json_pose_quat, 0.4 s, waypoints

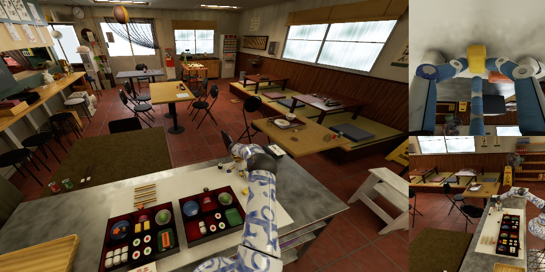R 623 -356 843, 8 -40 -91, 93 -30 21, 27, tips 0 -22 147, 19 12 147, -18 10 146. Base. Camera 24 122 1597, 79 -27 -55, -32 -95 0
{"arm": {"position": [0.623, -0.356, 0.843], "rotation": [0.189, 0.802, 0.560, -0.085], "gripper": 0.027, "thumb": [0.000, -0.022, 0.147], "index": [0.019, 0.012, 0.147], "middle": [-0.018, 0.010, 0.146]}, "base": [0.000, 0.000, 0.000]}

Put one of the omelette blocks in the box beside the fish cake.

{"arm": {"gripper": 0.008, "thumb": [0.000, -0.017, 0.145], "index": [0.013, 0.007, 0.144], "middle": [-0.014, 0.008, 0.144]}}
